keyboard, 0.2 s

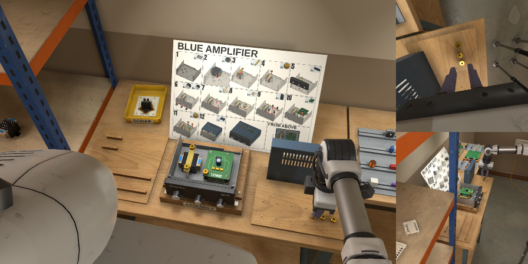R 259 898 483, 0 100 0, -20 0 -98, 27. Base. Camera 961, -3 77 63, 100 4 0

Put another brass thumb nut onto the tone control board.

> f18
